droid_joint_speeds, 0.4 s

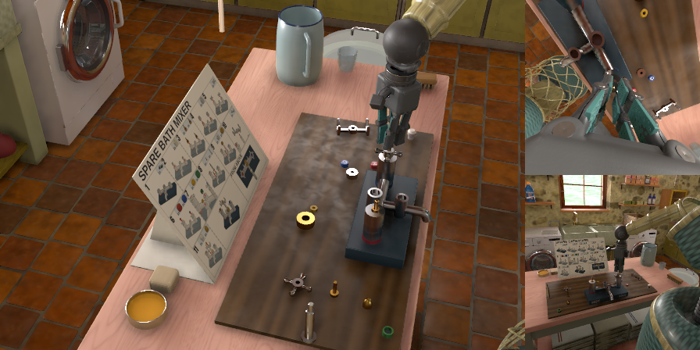R joints 156 29 33 118 -42 -62 14, 605 -154 1042, 0 0 -100, 55 -84 0, 12. Torso joints 516. Base. Camera 796 1008 1925, 6 -75 -65, -100 -7 0

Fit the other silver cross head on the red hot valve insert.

[0.01, -0.02, 0.02, -0.04, 0.04, -0.03, 0.01, 0.54, 0.001, 0.000, 0.000, 0.000]
